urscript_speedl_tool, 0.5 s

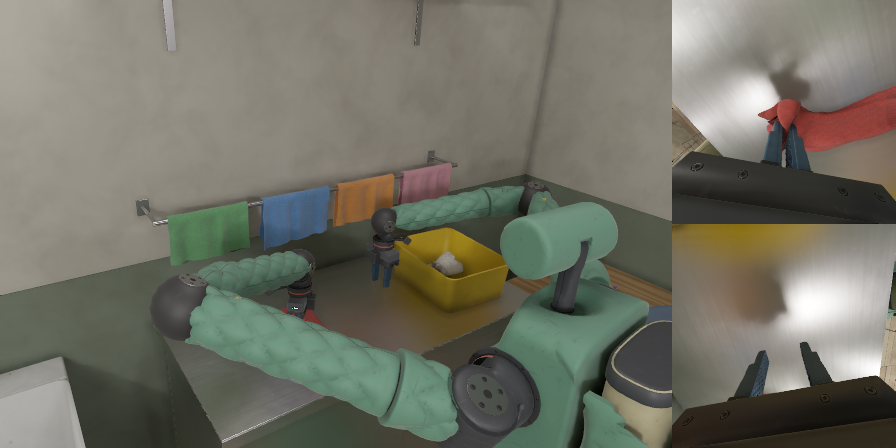R 168 818 1432, 0 100 0, 58 0 -81, 44. L -82 857 1209, 0 100 1, 14 -1 99, 7. Base. Camera 948, 1 40 92, 100 -3 0

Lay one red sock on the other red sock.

speedl(in_tool([0.023, -0.008, -0.004, 0.00, 0.00, -0.34]), a=5) # right
rq_move(123) # right
speedl(in_tool([0.024, 0.119, -0.023, 0.00, 0.00, -0.44]), a=5) # left
rq_move(239) # left
set_base([0.000, 0.000, 0.000])
